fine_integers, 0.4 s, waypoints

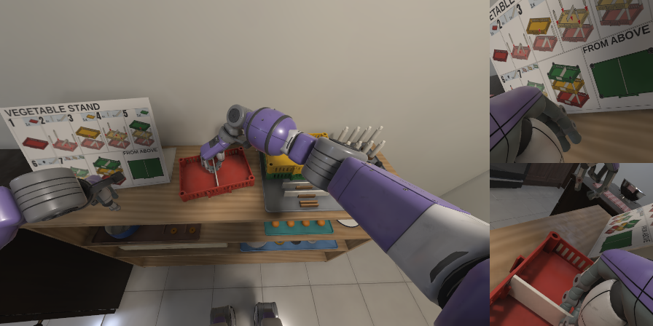R 498 80 42, 0 4 -100, -22 97 4, 0, tips 16 40 124, 24 54 125, 7 53 125, -10 43 56. L 350 352 99, 0 0 -100, -76 -65 0, 27, tips 15 -26 124, 24 -68 125, 6 -67 125, -10 -41 66. Base. Head -4 50. Camera 106 -6 529, 64 -5 -76, -7 -100 0
49758,7987,4241,-3507,31203,613,0,1557,3960,12393,2412,5366,12453,670,5301,12465,-1005,4325,5598,35015,35189,9861,28532,-13147,-38,2651,1503,-2581,12427,2383,-6756,12516,604,-6709,12500,-982,-4059,6610,0,0,0,-725,8705

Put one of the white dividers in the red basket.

49755,7984,3433,-3518,31191,609,0,1736,5791,11676,2210,4577,12122,539,4248,11897,-1004,4333,5600,35022,35189,9866,28532,-13146,-35,2706,1470,-2508,12435,2380,-6735,12555,600,-6691,12493,-989,-4002,6623,-3,-9,-1,-710,8695
